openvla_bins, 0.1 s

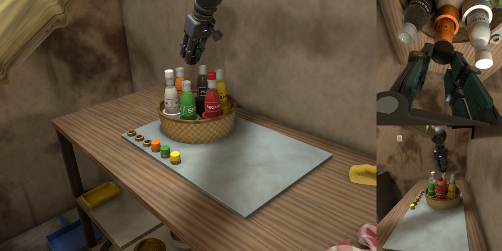R 8 -243 1147, -23 61 76, -81 30 -50, 28. Camera 581, -6 -89 -45

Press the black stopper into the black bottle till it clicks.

135 123 141 128 128 128 0
